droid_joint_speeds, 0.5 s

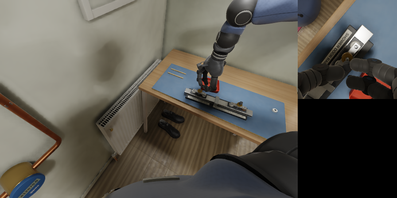R joints -33 114 29 133 -71 10 155, 528 -433 108, 0 1 -100, 99 -13 0, 5, tips 0 -16 159, 15 13 160, -15 9 158. Torso joints 536. Base. Camera 139 -15 606, 60 -17 -78, -26 -96 1

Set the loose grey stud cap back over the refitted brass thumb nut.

[-0.08, 0.01, -0.03, -0.01, 0.06, -0.08, 0.00, 1.00, 0.000, 0.000, 0.000, 0.000, 0.000, 0.000, 0.000, 0.000, 0.000, 0.000, 0.000, 0.000, 0.000]
